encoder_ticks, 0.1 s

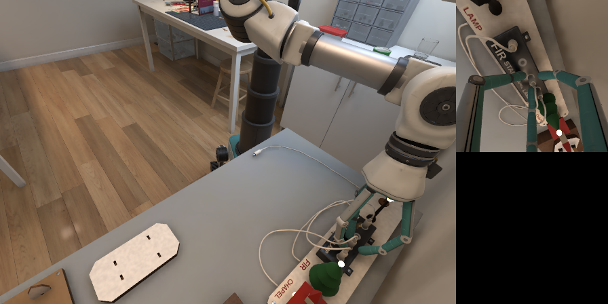R joints 53 4 -63 56 35 -81 71, 717 -49 50, 20 -10 -97, 88 -42 23, 25, tips 0 -19 200, 16 10 200, -16 9 199. Torso joints 481. Base. Camera 853 -349 473, -70 17 -70, 19 98 5
2652,2096,1331,2680,2442,1124,2856,25,0,-19,200,16,10,200,-16,9,199,481,0,0,2048

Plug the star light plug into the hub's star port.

2650,2101,1333,2697,2440,1113,2861,24,0,-19,199,17,9,200,-17,9,200,481,0,0,2048
